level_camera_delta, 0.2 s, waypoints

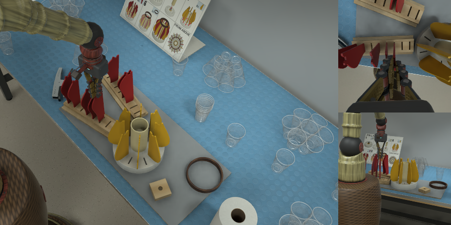R -173 1033 812, 0 100 -1, 84 0 -54, 3. Base. Camera 2096, 8 81 58, 100 -9 0

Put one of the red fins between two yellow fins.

R507449492500493500497
